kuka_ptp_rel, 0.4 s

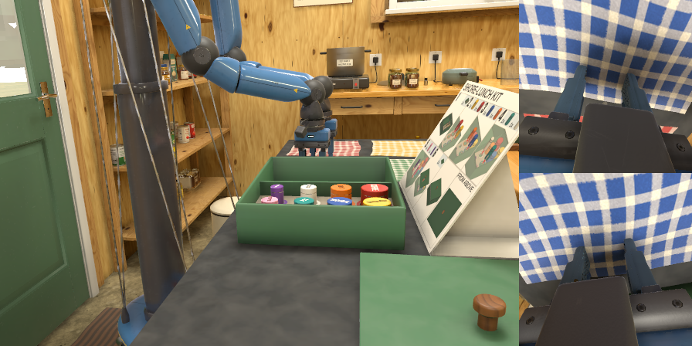R joints -37 15 61 0 -76 -60, 421 41 16, 0 0 -100, 99 12 0, 45. L joints -1 -4 84 0 -80 -82, 402 212 16, 0 0 -100, -99 -13 0, 46. Torso joints 831. Base. Camera 775 -1130 357, -39 88 -27, 92 39 -5

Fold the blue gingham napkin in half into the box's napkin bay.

R: PTP_REL {A1 0.05, A2 0.61, A3 -1.74, A4 0.02, A5 1.08, A6 -0.06}
L: PTP_REL {A1 -0.02, A2 0.40, A3 -1.24, A4 0.01, A5 0.78, A6 0.02}
